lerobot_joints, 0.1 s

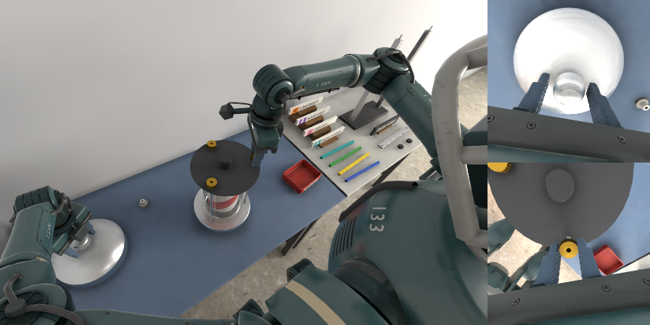R joints 101 12 -90 96 -80 91 -162, 407 20 304, 1 0 -100, 91 -41 1, 25. L joints 84 54 -112 58 -78 65 -138, 522 478 88, 0 0 -100, 64 -76 0, 55. Torso joints 410. Base. Camera 122 315 766, 47 -43 -77, -56 -82 11
{"right_j1.pos": 100.6, "right_j2.pos": 12.3, "right_j3.pos": -89.9, "right_j4.pos": 95.7, "right_j5.pos": -80.0, "right_j6.pos": 91.2, "right_j7.pos": -162.0, "right_grip.pos": 23, "left_j1.pos": 83.9, "left_j2.pos": 53.7, "left_j3.pos": -112.0, "left_j4.pos": 57.6, "left_j5.pos": -78.0, "left_j6.pos": 65.2, "left_j7.pos": -137.9, "left_grip.pos": 50, "t1.pos": 410.4, "forward.pos": 0.0, "left.pos": 0.0, "turn_left.pos": 0.0}

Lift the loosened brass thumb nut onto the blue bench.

{"right_j1.pos": 101.7, "right_j2.pos": 14.0, "right_j3.pos": -89.4, "right_j4.pos": 98.8, "right_j5.pos": -78.9, "right_j6.pos": 91.7, "right_j7.pos": -154.9, "right_grip.pos": 17, "left_j1.pos": 84.9, "left_j2.pos": 54.3, "left_j3.pos": -112.0, "left_j4.pos": 58.5, "left_j5.pos": -78.3, "left_j6.pos": 66.0, "left_j7.pos": -137.5, "left_grip.pos": 52, "t1.pos": 410.5, "forward.pos": 0.0, "left.pos": 0.0, "turn_left.pos": 0.0}
